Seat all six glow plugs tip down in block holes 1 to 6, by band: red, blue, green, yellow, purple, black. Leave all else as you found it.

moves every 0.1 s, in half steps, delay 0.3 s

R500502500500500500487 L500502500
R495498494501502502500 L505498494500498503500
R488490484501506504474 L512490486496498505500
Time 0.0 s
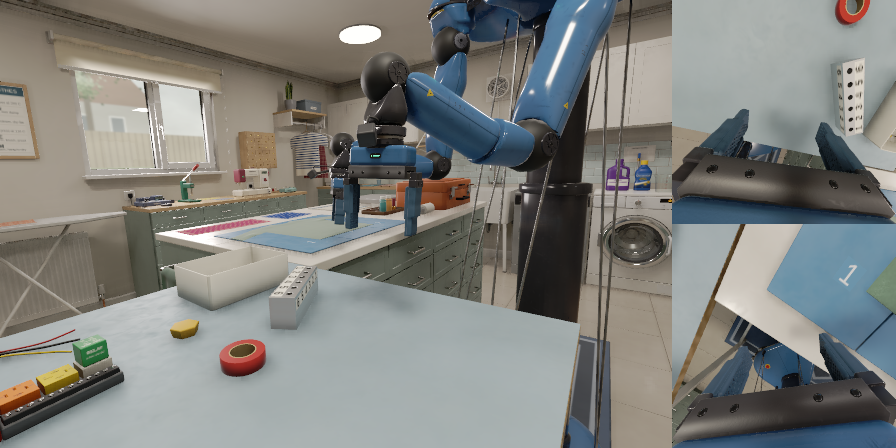C510 R503544497489599494491505599094e584505519 L520529378494600499416496554094e594498406

R478476467503512510500 L528476471494494512500
R462460449506520515464 L545460454490490520500
R452444433508526517500 L554446439485486524500
R451436432507526520480 L558438437485486524500
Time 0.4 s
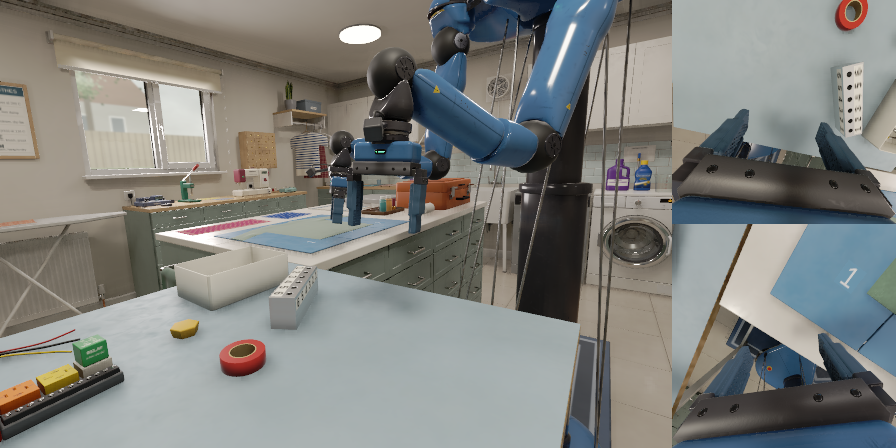C510 R501543494487599495494504600084e583505519 L521527376491600497416494553094e595499406

R450432433507526520500 L556432438487484522500
R450432433507526520487 L554432439486482521500
R450432433507526520500 L554432439484482519500
R451432434507526520500 L556432438486480518500
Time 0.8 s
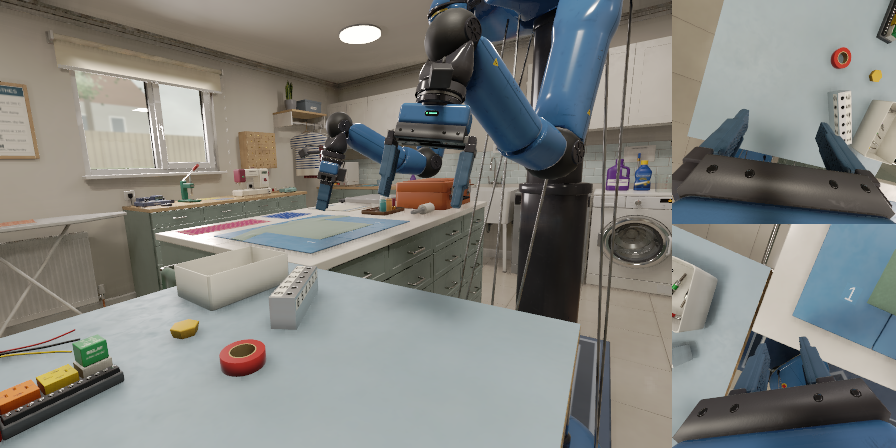C510 R490530480473596505513499599043e575503512 L533514363474595485413483546094e606502406

R451438434507526520500 L556440438488476517500
R451450432507526520500 L556452438490474513500
R451464432507526520500 L556466438493472508500
R450478433507526520500 L556480438500470503500
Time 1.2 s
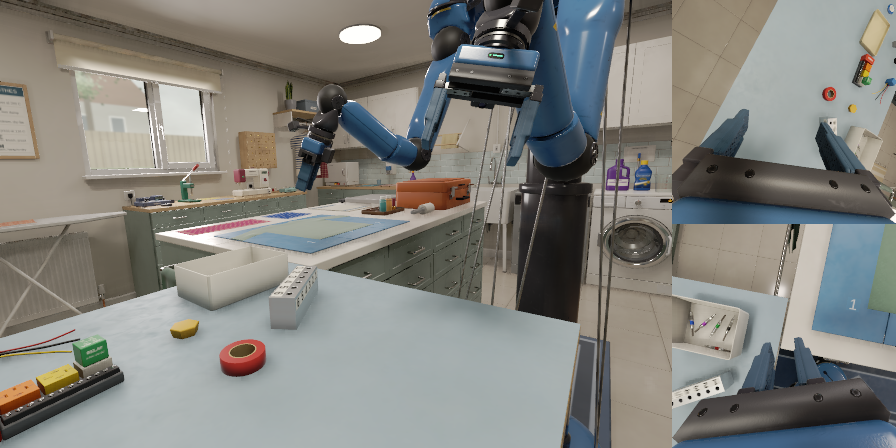C510 R479514465461591517533497594030e563497499 L546499349463588471410474534094e611503405

R451490434507526520500 L546502451506476501500
R451498434507524520500 L530528467506484498500
R459502446506520515500 L517532482503492498500
R474502465503514510500 L506518495
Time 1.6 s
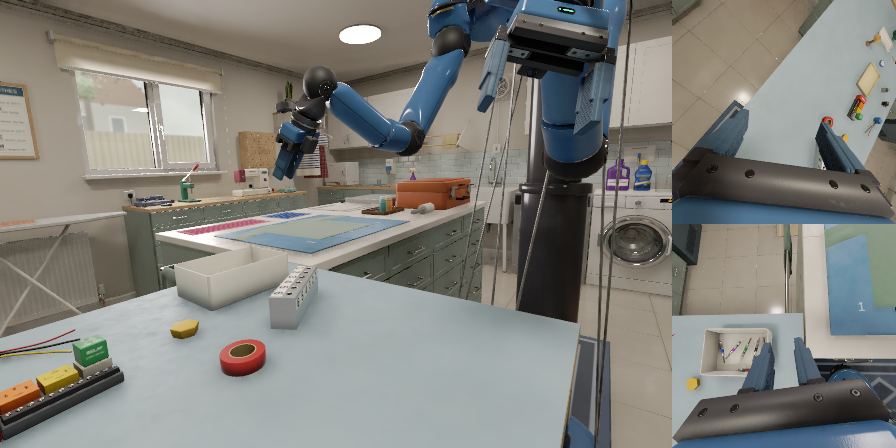C510 R468507451454583531552497585030e553486485 L558492336466586461406470516094e612503400

R487502482
R496502495500502503500
hold
hold
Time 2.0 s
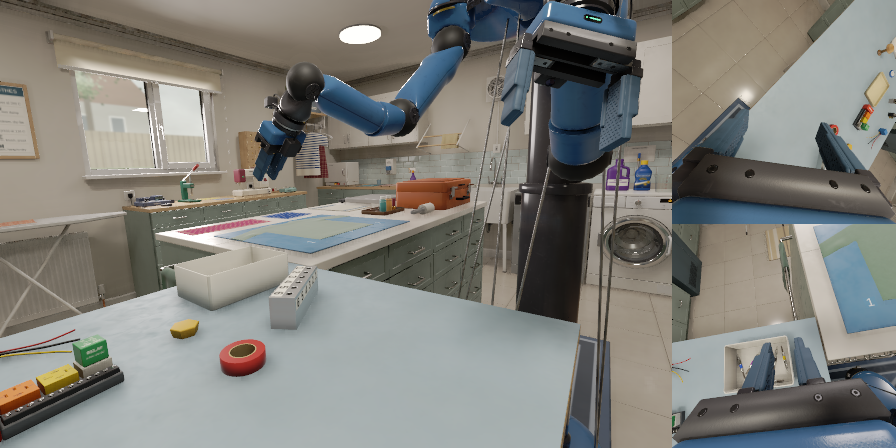C510 R460507440451577541563500577030e546473473 L561497332469587462405470510094e614503400

hold
hold
hold
R499506498 L500504500
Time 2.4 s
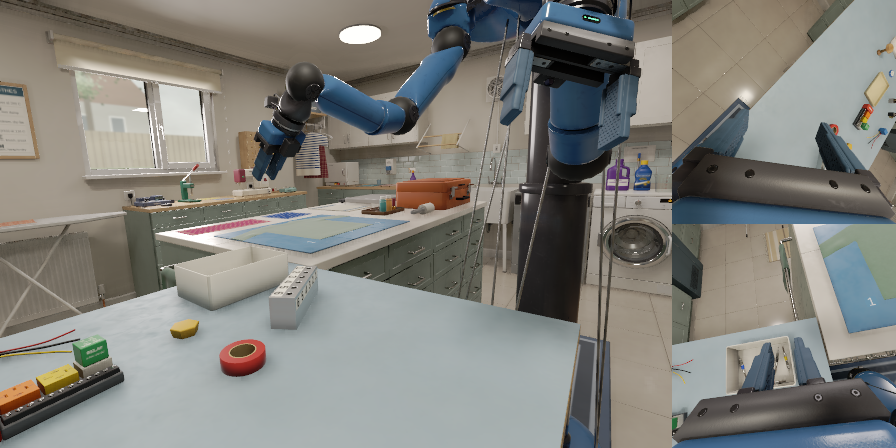C510 R460506440450576541564500577030e546472472 L561496333469587462405470510094e614503400

L500504500
hold
hold
hold
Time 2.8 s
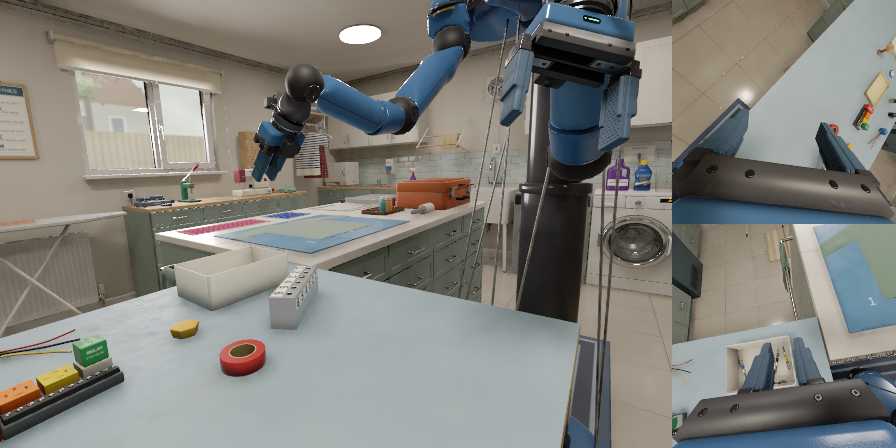C510 R460507440450576541564500577030e546472472 L561497333469587462405470510094e614503400

R500510500e500506500 L500510500e495506494
R500522500e500520500 L500522500e495518494
R500536500e500532500 L500534500e495532494
R498544501e500538500 L500546500e498538497
R498554501e500540500 L500554500e501542502
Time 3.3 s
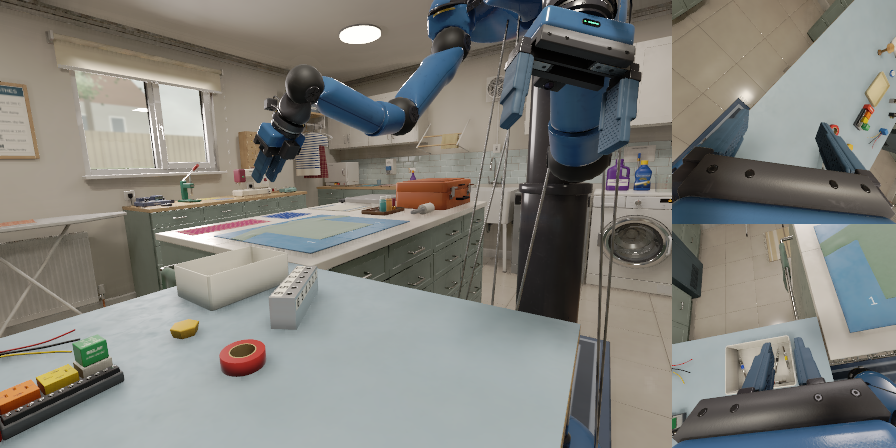C510 R460508440450576541564500577030e546473472 L561498333468587462405470510094e614503400

R500550500e500540500 L500550500e499540498
R502542499e500540500 L500542500e496538495
R502540499e499538498 L500540500e495538494
R500542500e499538498 L500542500e496538495
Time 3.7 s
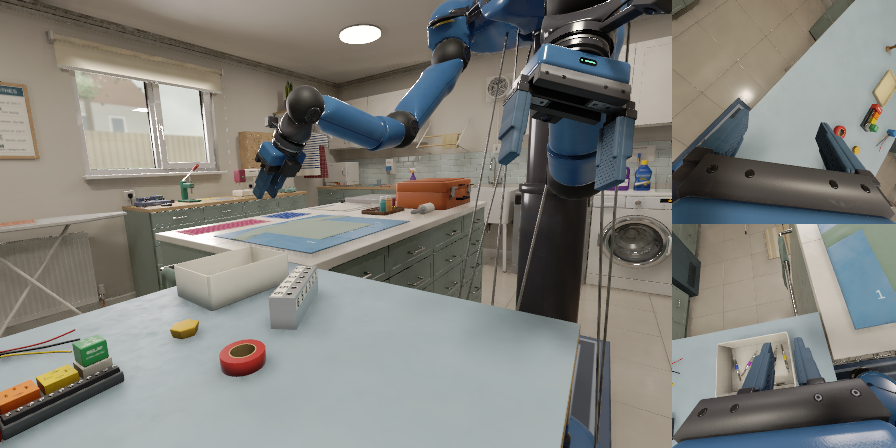C510 R460519440450576541564500577030e546481472 L561508333469587462405470510094e615512401

R500542500e499538498 L500542500e496538495
R500542500e500538500 L500542500e496538495
R500542500e500538500 L501540502e495538494
R500540500e499538498 L501540502e495538494
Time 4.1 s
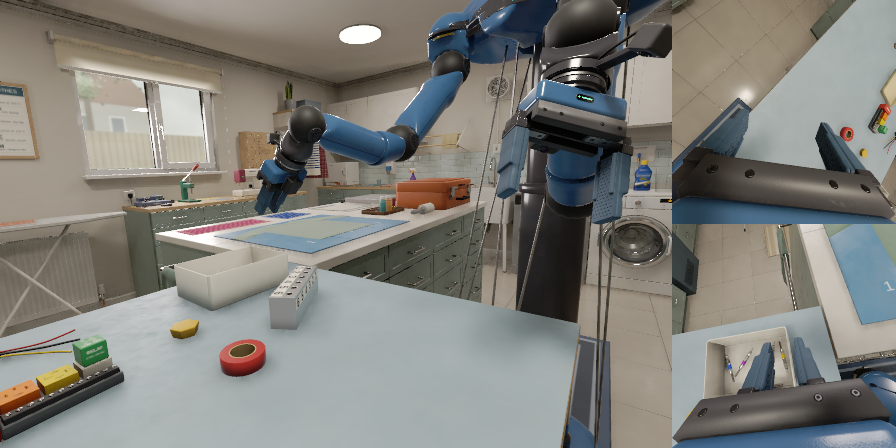C510 R460527440450576541564500577030e546490472 L561517332468587462405470510094e615521401

R500538500e497538500 L500538500e494538492
R500540500e499540498 L500542500e495538494
R500542500e500540500 L500544500e495540494
R500538500e499540498 L500536500e493538490
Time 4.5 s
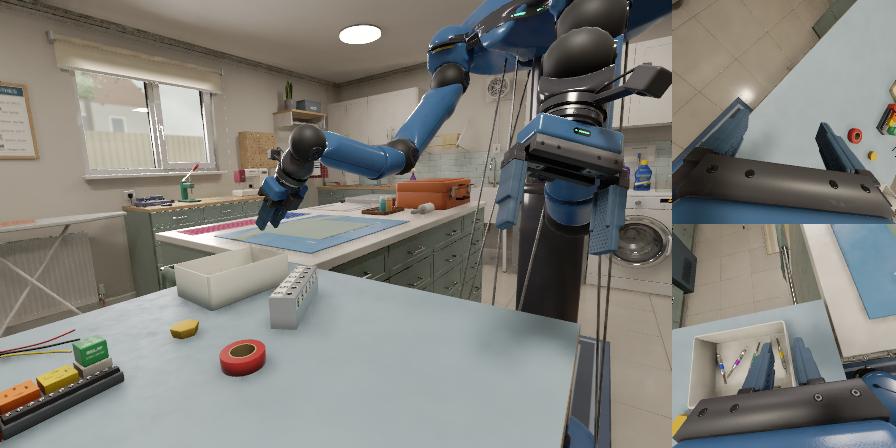C510 R460536440450576541564500577030e546499472 L561526333469587462405470510094e615530401

R500524500e497532500 L500524500e489530486
R500510500
hold
hold
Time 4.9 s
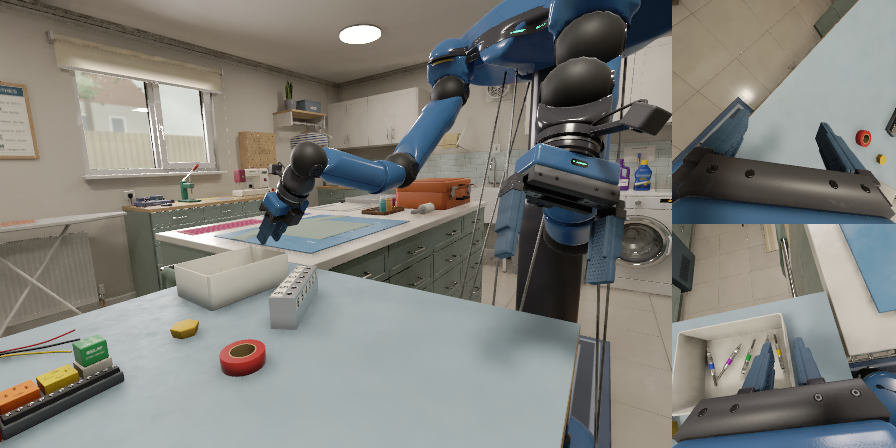C510 R460544440450576541564500577030e546508472 L561534332468587462405470510094e615538401

hold
hold
R500518500
R501532502
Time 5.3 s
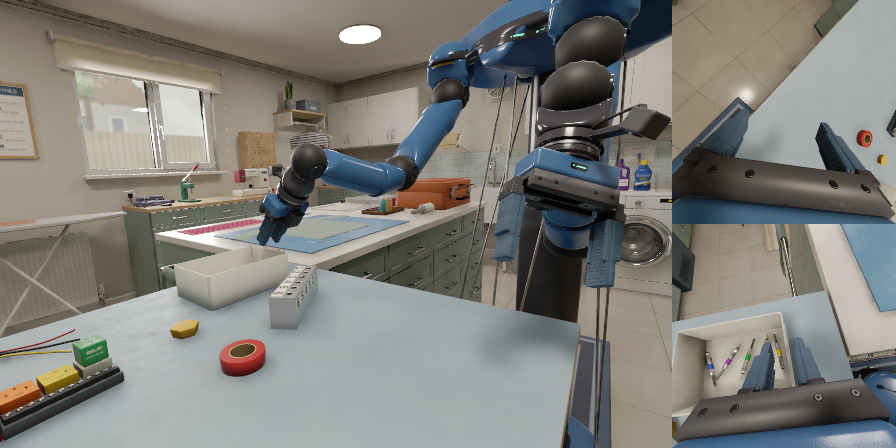C510 R460544440450576541564500577030e546510472 L561534333468587462405470510094e614540400

R501546502
R501554502
R500544500499498498500
R500528500
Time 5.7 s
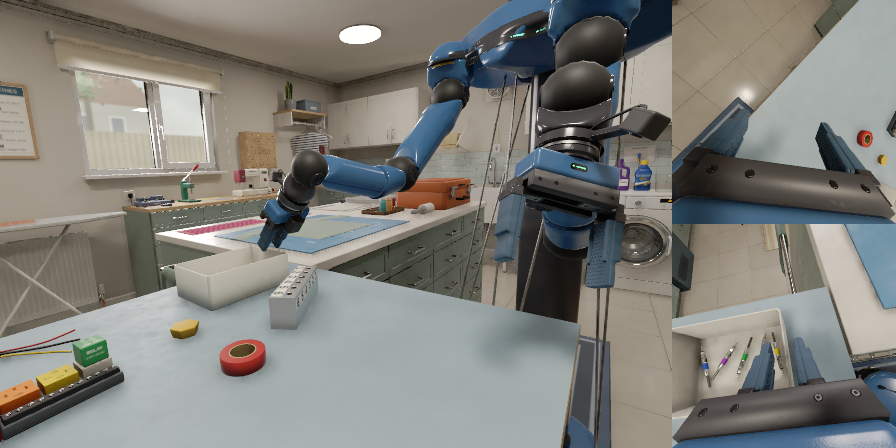C510 R460549440450576541564500577030e546510472 L561534333469587462405470510094e614540400

R500514500500500500500
hold
hold
R500502500500500500470
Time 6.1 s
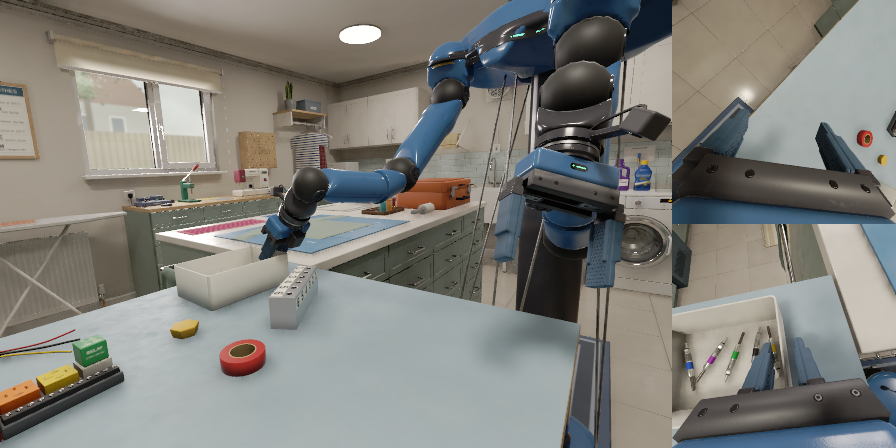C510 R460557440450577541563500577030e546511473 L561534333469587462405470510094e614540400

R500502500
hold
hold
hold
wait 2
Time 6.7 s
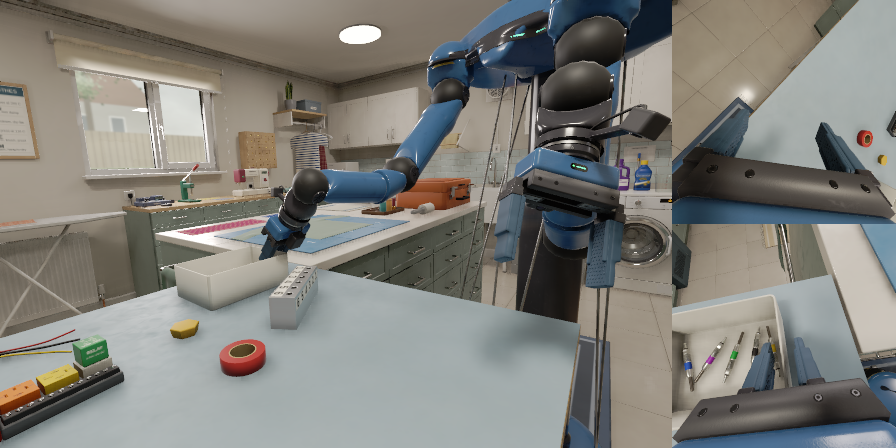C510 R460557440450577541563500577024e546511473 L561534333469587462405470510094e614540400

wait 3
R500504500
R500506500
R502506503
R504506505
R506506505
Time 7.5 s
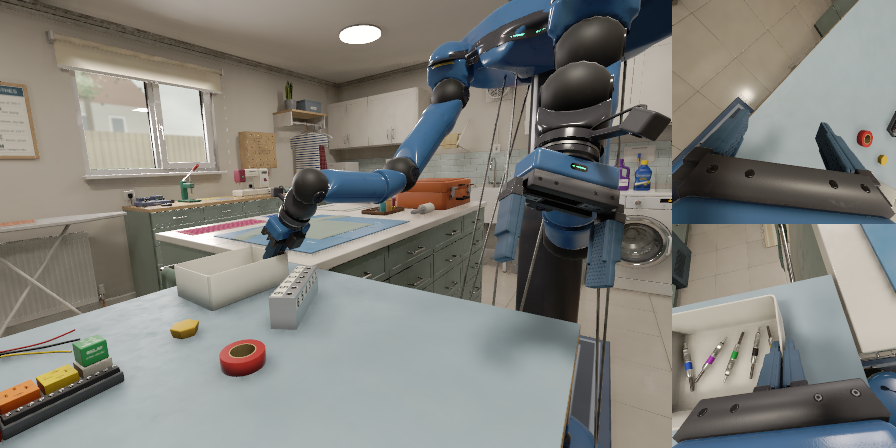C510 R460557440450577541563500577007e546511473 L561534333469587462405470510094e614540400

R509506508
R510506510
R511506512
R512506513
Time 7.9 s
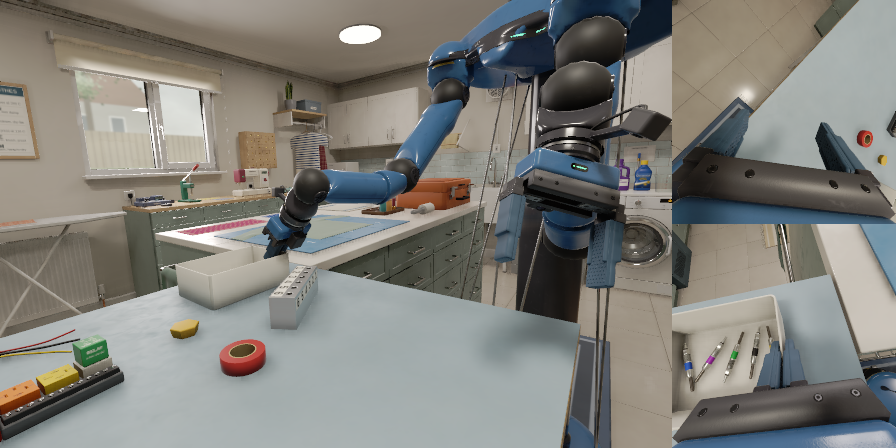C510 R461557441450577541563500577007e547512473 L561534332469587462405470510094e614540400

R514506515
R515506516
R516506518
R519506518
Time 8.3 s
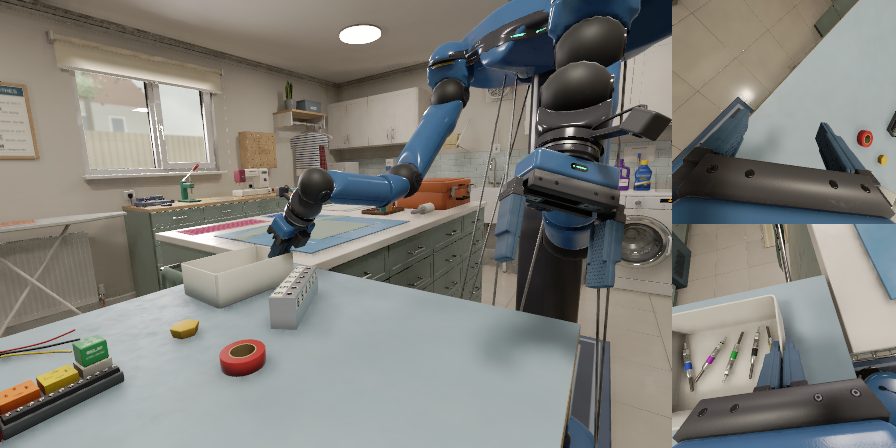C510 R463557443450577541563500577007e549515475 L561534333469587462405470510094e614540400

R520506520
R521506522
R522506523
R522506523
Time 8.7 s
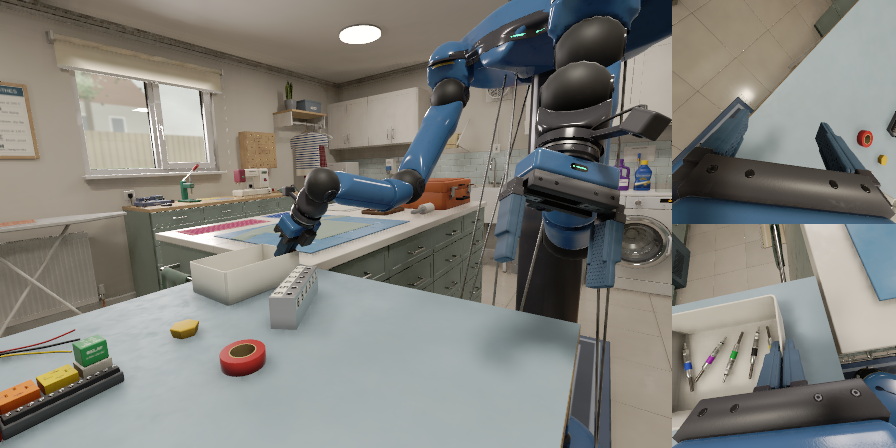C510 R467557446450577540563500577007e552520479 L561534333469587462405470510094e614540400

R522506523
R521506522
R521506522
R518506521
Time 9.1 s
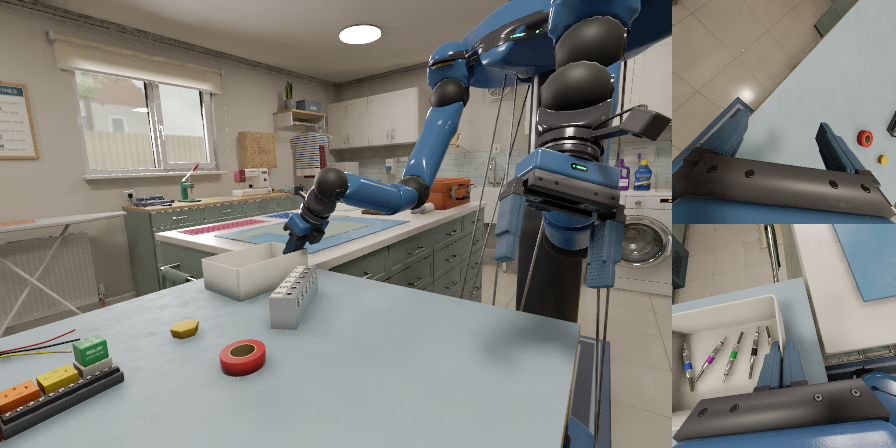C510 R471557450450577540563500577007e557525483 L561534333469587462405470510094e614540400

R516506518
R515506516
R515506516
R514506515
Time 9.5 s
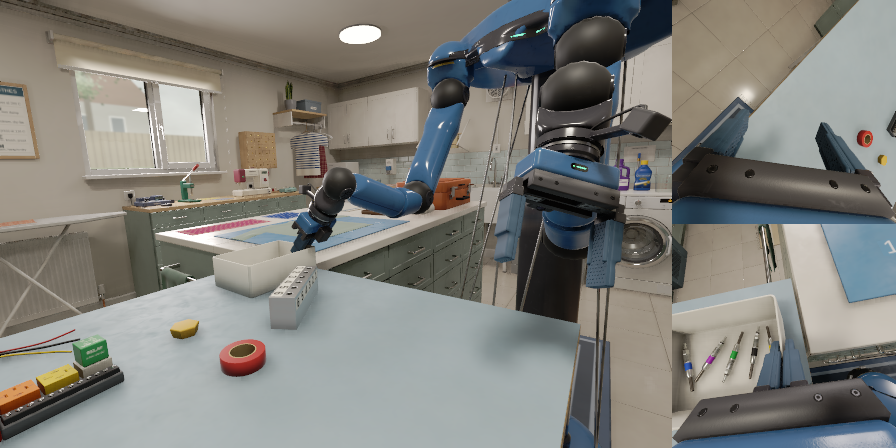C510 R476557455450577540563500578007e560529486 L561534333468587462405470510094e614540400

R512506513
R510506510
R507506510
R506506508
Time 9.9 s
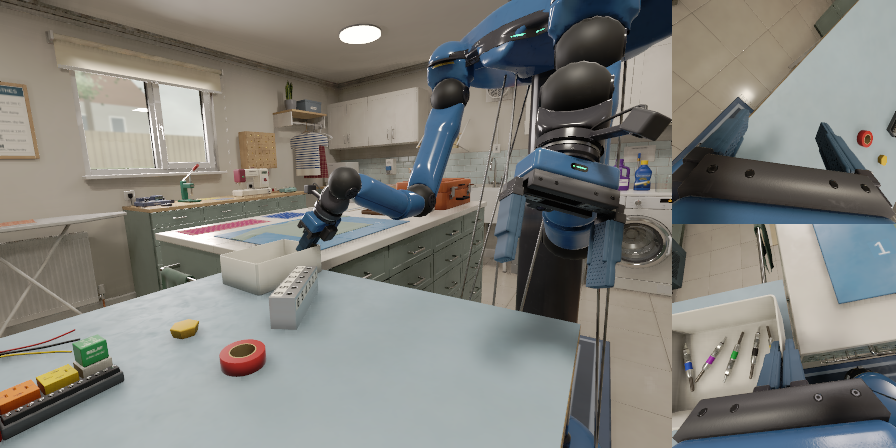C510 R479557457450577540563500577007e563531489 L561534333468587462405470510094e614540400

R506506508
hold
R504506505500500500523
hold
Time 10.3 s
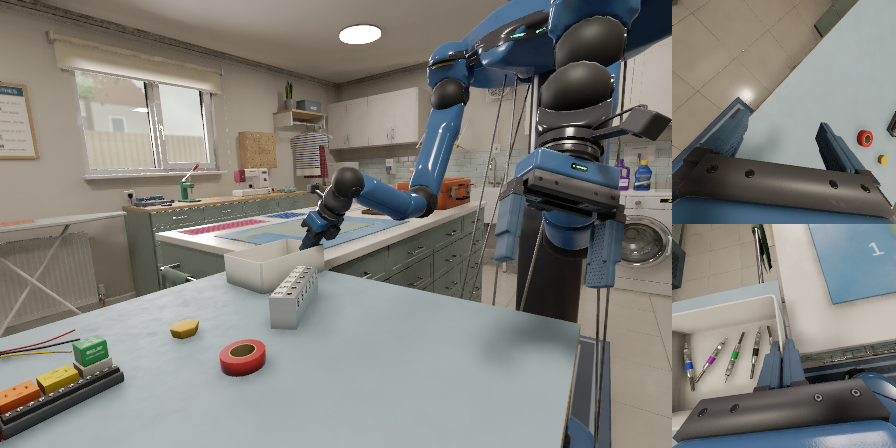C510 R480557459450577540563500577007e564532490 L561534333468587462405470510094e614540400

hold
hold
hold
hold
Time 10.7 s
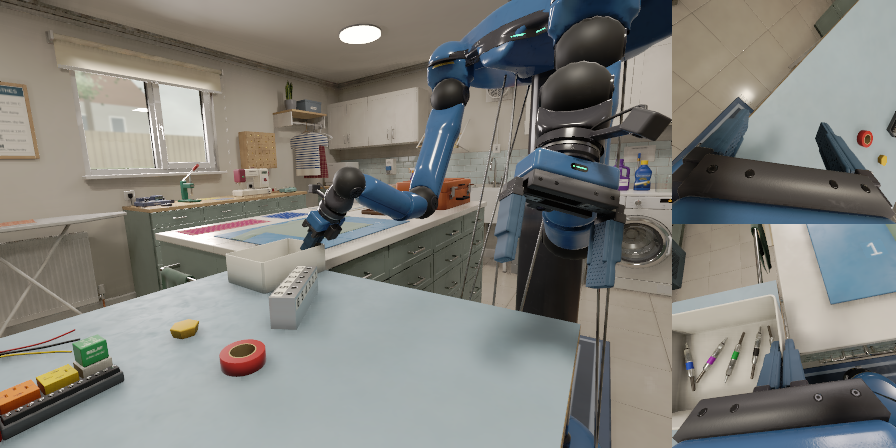C510 R481557460450577540563500577009e565532491 L561534333469587462405470510094e614540400

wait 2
R500464500
R497430500
R495424496494502499500
R490440497489502498500
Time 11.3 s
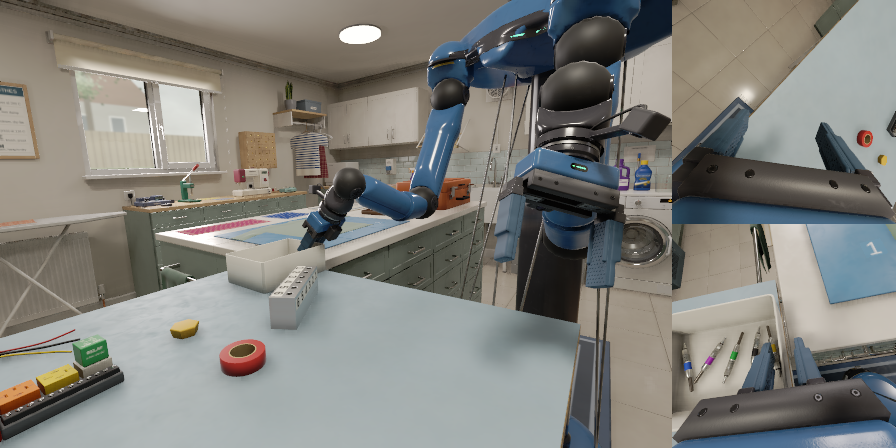C510 R481557460450577541563500577030e565533491 L561534333469587462405470510094e614540400

R481474494479504496500
R472504489470506493500
R470516487467506490500
R472516486466506488487
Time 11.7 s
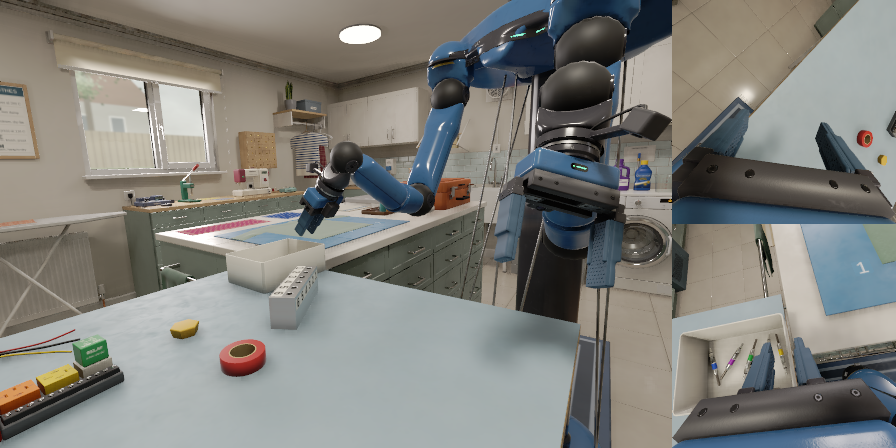C510 R480542459451579537564503577030e561530488 L561534332468587462405470510094e614540400

R476516485468506484500
R482514486470504480500
R486512488472504476500
R490512493477504472500
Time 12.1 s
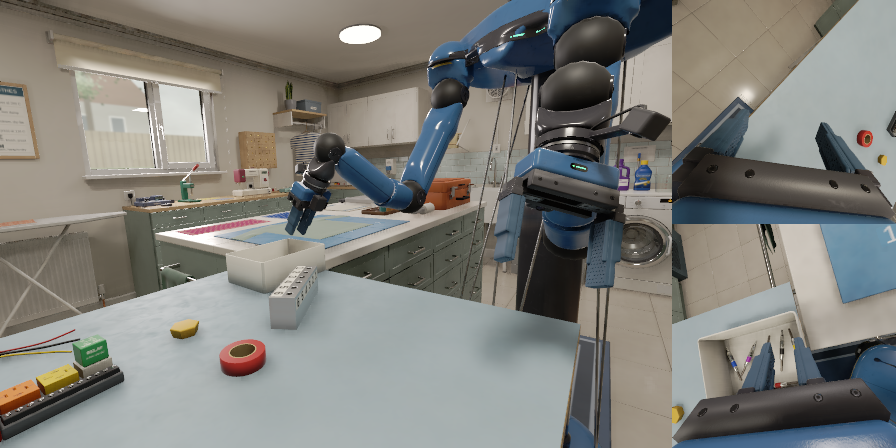C510 R474544457458589519568516571030e555527490 L561534333469587462405470510094e614540400

R491508494480504470500
R493506498482504469500
R494504499483504468500
R496502501486504465500
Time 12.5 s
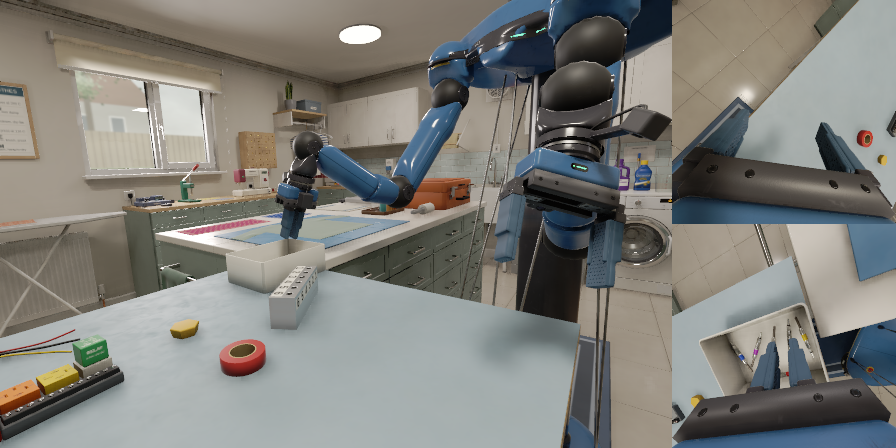C510 R470546454476597502574518565017e547523492 L561534333468587462405470510094e614540400

R497500502489506466500
R497500502490506467500
R496500501492504476500
R496500501495502486500
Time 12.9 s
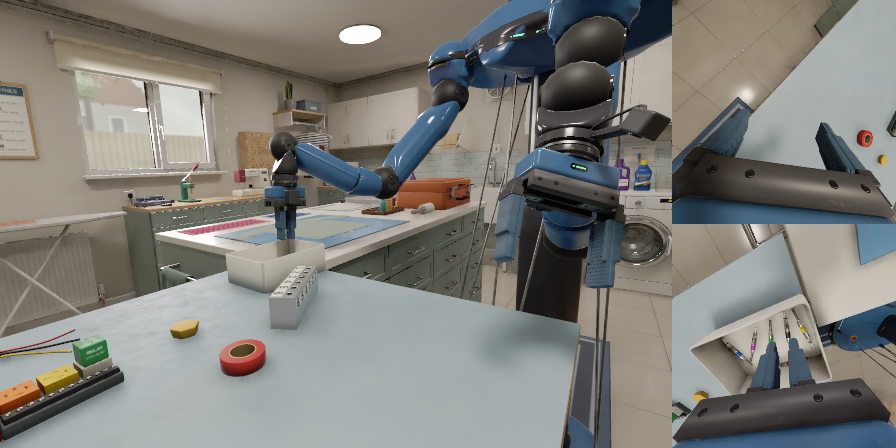C510 R469547454500599490579506561017e537516493 L561534333468587462405470510094e614540400

R497500500498502494500
hold
R500502500500500500500
hold
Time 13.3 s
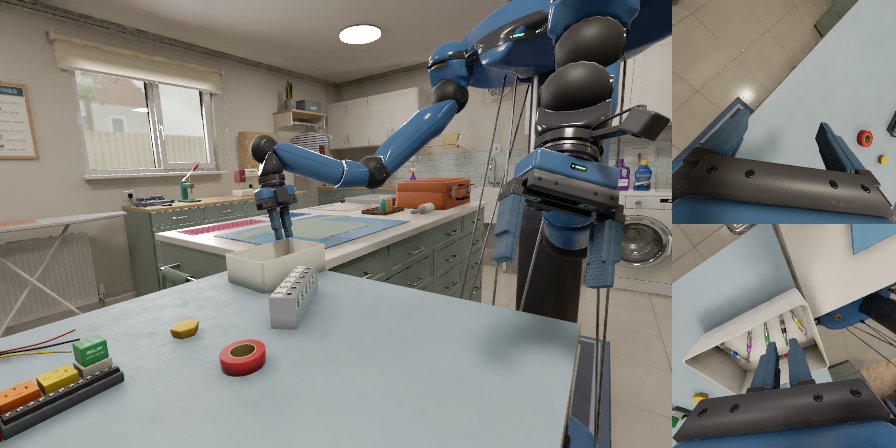C510 R468547454518597484581495559017e529508494 L561534333469587462405470510094e614540400

R500504500
R503510500500498500500
R505520504498496501500
R504540505496492505500
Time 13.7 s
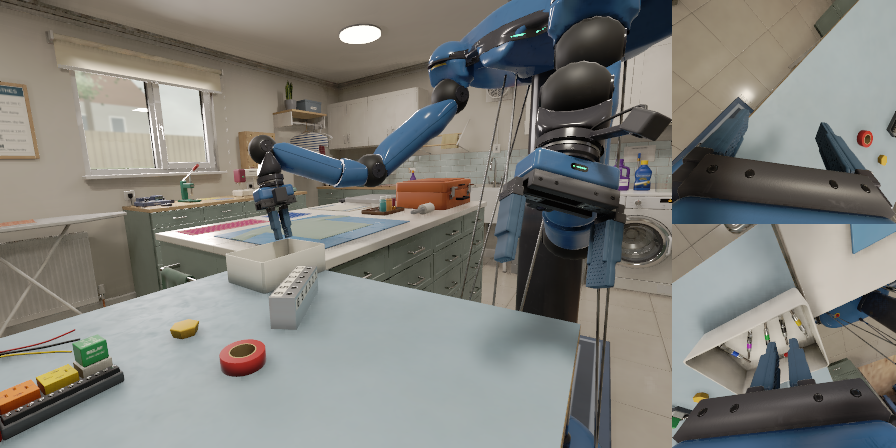C510 R468546454519597484581494558017e529507494 L561534333469587462405470510094e614540400

R502558503495488506500
R502566503496490505500
R500566503498494504500
R498550501
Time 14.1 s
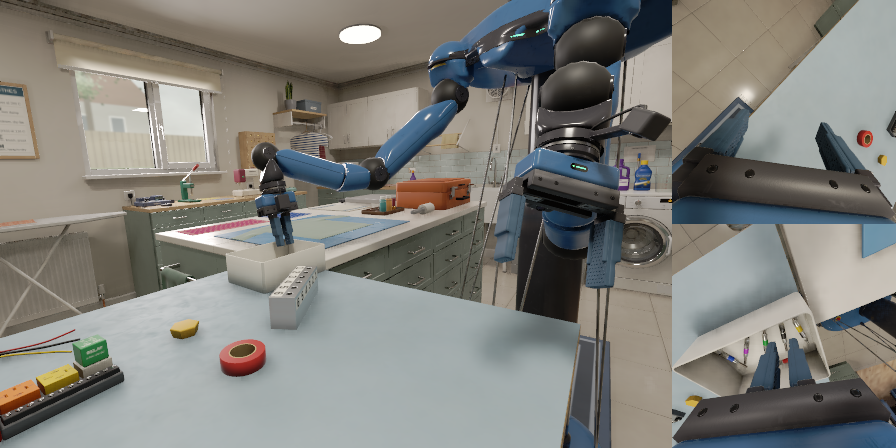C510 R469553455518597483578497562017e530510495 L561534333469587462405470510094e614540400

R500530500
R500514500
hold
hold
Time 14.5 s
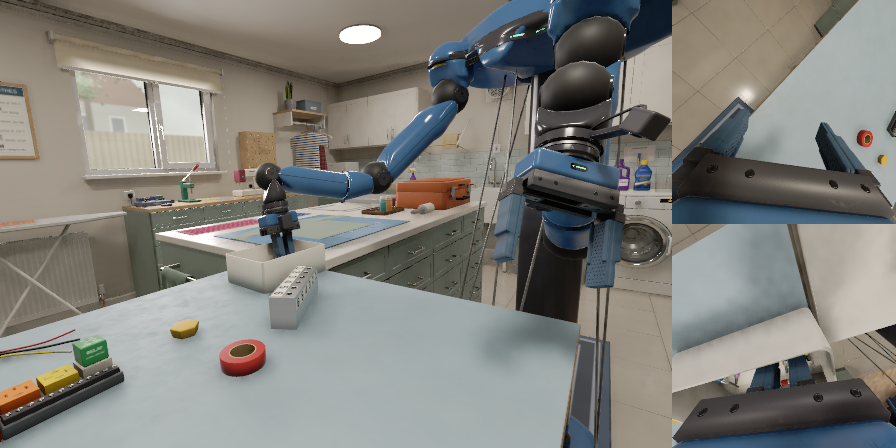C510 R469564455516597482576499565017e533513496 L561534333469587462405470510094e614540400

R500502500500500500483
hold
hold
hold
hold
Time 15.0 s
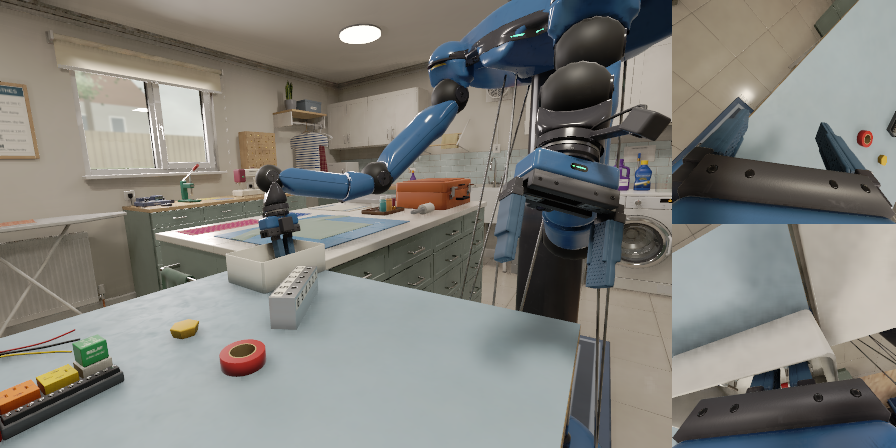C510 R469565455516597482576499565017e533513496 L561534333469587462405470510094e614540400

hold
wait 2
R500494500
R500482500
R500464500
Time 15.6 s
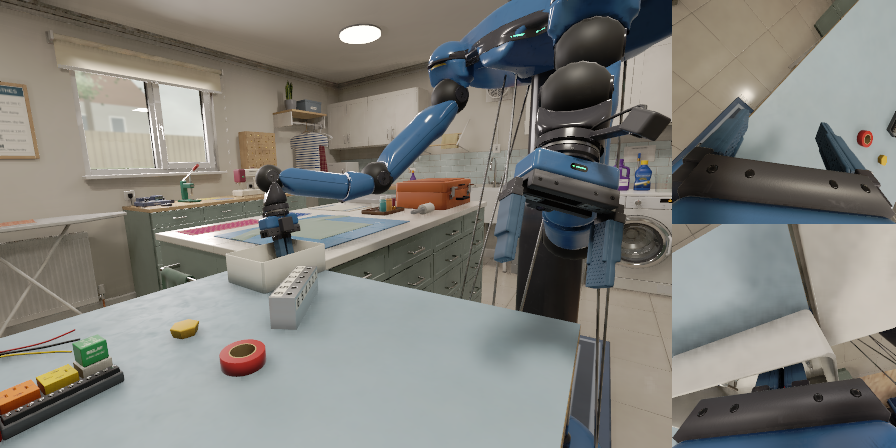C510 R469565455516597482576499565009e533513496 L561534333469587462405470510094e614540400

R499446498498500501500
R501434492499498506500
R504426485500496510500
R506422468503492520500
